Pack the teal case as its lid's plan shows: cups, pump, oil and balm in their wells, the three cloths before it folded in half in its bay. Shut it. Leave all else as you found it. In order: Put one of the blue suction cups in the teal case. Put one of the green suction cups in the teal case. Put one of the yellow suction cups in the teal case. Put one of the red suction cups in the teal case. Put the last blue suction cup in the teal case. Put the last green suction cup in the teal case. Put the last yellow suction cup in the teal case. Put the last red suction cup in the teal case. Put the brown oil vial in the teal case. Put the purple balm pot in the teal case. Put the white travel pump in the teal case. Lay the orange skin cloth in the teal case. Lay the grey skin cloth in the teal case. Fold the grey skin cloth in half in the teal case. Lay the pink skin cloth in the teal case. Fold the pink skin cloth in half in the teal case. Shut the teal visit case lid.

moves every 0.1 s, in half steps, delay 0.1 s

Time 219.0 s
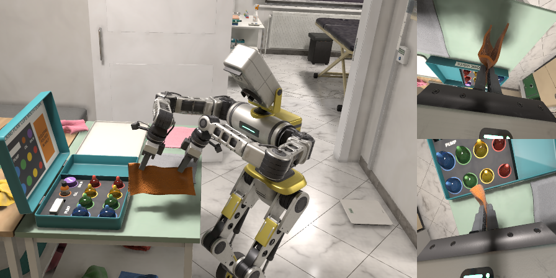C526 R444698594463593503506500600005e462659664 L480698591455589503494500400006e555660540

R497500505 B500500437
R498500503502502501500 L500502500 B500500434
B500500437
B500500444
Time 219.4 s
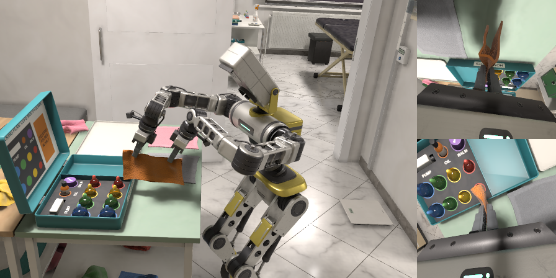C526 R436698617464593509524499597005e464659680 L471698608456589510477500403006e539660543

B500500456
B500500472
R498500499 B500500489
R499500497 L503500497
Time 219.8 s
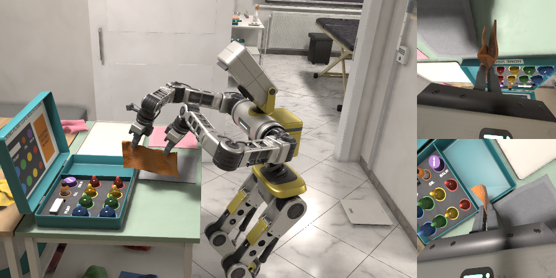C526 R432698633465593514535499594005e469659695 L466698620457589515466500406006e523660549

hold
hold
hold
R500500500500500500500 L500500500500500500500
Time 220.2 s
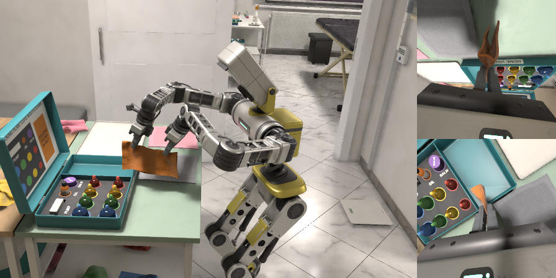C526 R432698632465593514535499594005e469659694 L466698620457589515466500406006e524660549

hold
hold
hold
hold
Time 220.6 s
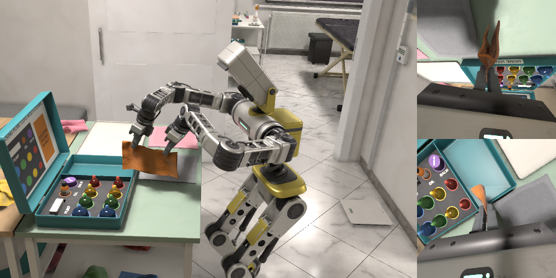C526 R433698632465593514535499594005e469659694 L466698620457589515466500406006e524659549

hold
hold
hold
hold
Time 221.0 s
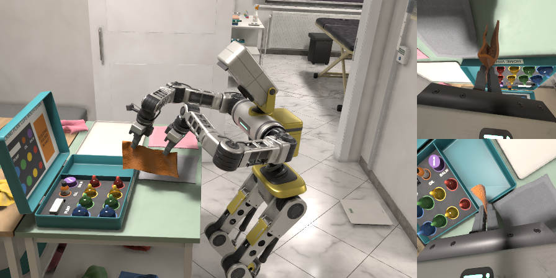C526 R433698632465593514535499594005e469659694 L466698620457589515466500406006e524660549

hold
hold
hold
hold
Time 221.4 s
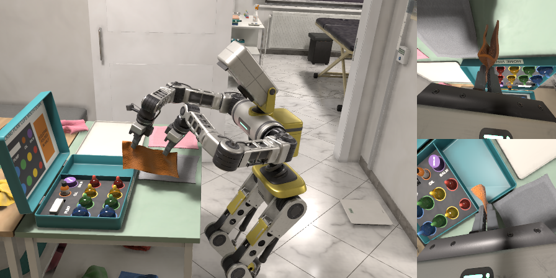C526 R433698632465593514535499594005e469659694 L466698620457589515466500406006e524660549

hold
hold
hold
hold
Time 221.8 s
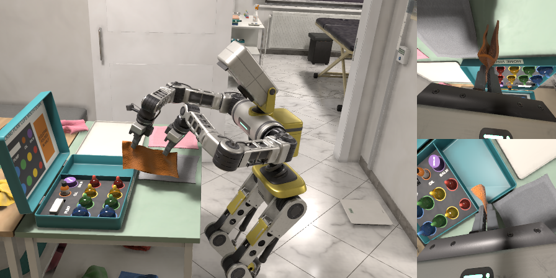C526 R433698632465593514535499594005e469659694 L466698620457589515466500406006e524660549

hold
hold
hold
R497500501 L499500502
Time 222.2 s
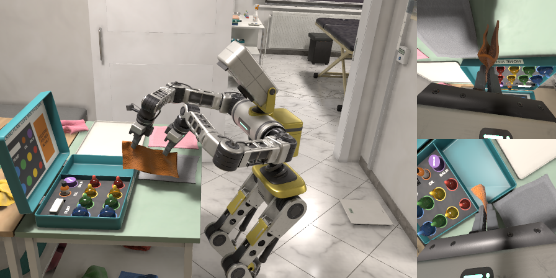C526 R433698632465593514535499594005e469659694 L466698620457589515466500406006e524660549

R486498510499498502500 L490500511504500501500
R473498518497496503500 L477500524506498500500
R462498525497494503500 L467500533508494501500
R456500529499492504500 L462500537510492501500
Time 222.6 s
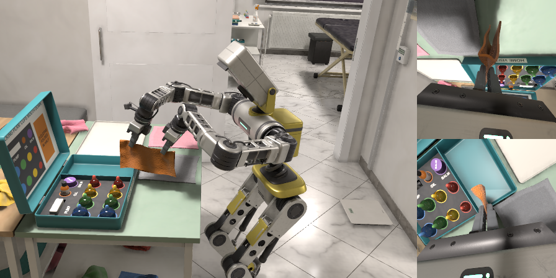C526 R429698635464593512533501595005e469659696 L463698623457589517468503405006e522660551

R452500530499490504500 L458500542512492502500
R448500533498490506500 L454500548514492503500
R445500536498490506500 L451498551514490503500
R442498539496490505500 L448498552516488503500
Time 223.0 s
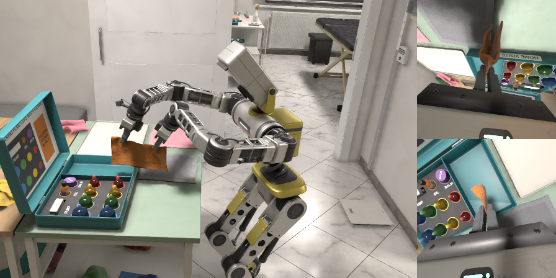C526 R417698643461592507525503597005e468661703 L451698634453586522475511404006e514662561

R440498538496488505500 L446498553516488503500
R438498538498488506500 L443498554516486503500
R438500540498488506500 L444496557517486506500
R439498540496488505500 L444498557517486506500
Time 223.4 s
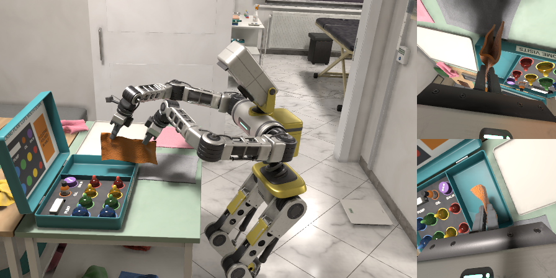C526 R405697650458591503517505598005e468662707 L441697644450582526484520403006e510663570

R440498538496488505500 L445498555515486505500
R441498537496488505500 L446498553515486505500
R445498536496490505500 L448498552515488505500
R448500535498490506500 L451498551513488505500
